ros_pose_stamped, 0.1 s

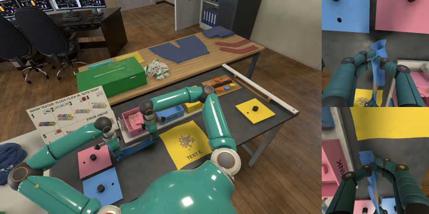R 430 -50 90, -1 1 -100, -100 0 1, 0, tips 0 -4 142, 12 5 144, -12 4 144. L 427 150 91, 0 0 -100, 100 1 0, 0, tips 0 6 142, 12 -7 145, -12 -5 144. Base. Camera -85 67 850, 66 -24 -71, -42 -90 -9
right_pose: {position: {x: 0.4298, y: -0.0501, z: 0.0897}, orientation: {x: 0.709, y: -0.706, z: -0.005, w: 0.001}}
right_gripper: {position: 0.0000}
right_thumb: {thumb_x: 0.0000, thumb_y: -0.0039, thumb_z: 0.1424}
right_index: {index_x: 0.0115, index_y: 0.0052, index_z: 0.1442}
right_middle: {middle_x: -0.0115, middle_y: 0.0039, middle_z: 0.1442}
left_pose: {position: {x: 0.4268, y: 0.1504, z: 0.0911}, orientation: {x: -0.703, y: -0.711, z: 0.002, w: 0.001}}
left_gripper: {position: 0.0000}
left_thumb: {thumb_x: 0.0000, thumb_y: 0.0057, thumb_z: 0.1422}
left_index: {index_x: 0.0115, index_y: -0.0069, index_z: 0.1446}
left_middle: {middle_x: -0.0115, middle_y: -0.0050, middle_z: 0.1440}
base: {forward: 0.0000, left: 0.0000, turn_left: 0.000}

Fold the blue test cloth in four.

right_pose: {position: {x: 0.4146, y: -0.0505, z: 0.0779}, orientation: {x: 0.708, y: -0.706, z: -0.005, w: 0.001}}
right_thumb: {thumb_x: 0.0000, thumb_y: 0.0231, thumb_z: 0.1228}
right_index: {index_x: 0.0115, index_y: -0.0175, index_z: 0.1315}
right_middle: {middle_x: -0.0115, middle_y: -0.0184, middle_z: 0.1306}
left_pose: {position: {x: 0.4109, y: 0.1507, z: 0.0787}, orientation: {x: -0.703, y: -0.711, z: 0.003, w: 0.000}}
left_gripper: {position: 0.0004}
left_thumb: {thumb_x: 0.0000, thumb_y: -0.0220, thumb_z: 0.1225}
left_index: {index_x: 0.0115, index_y: 0.0170, index_z: 0.1306}
left_middle: {middle_x: -0.0115, middle_y: 0.0173, middle_z: 0.1310}
base: {forward: -0.0001, left: -0.0002, turn_left: 0.000}
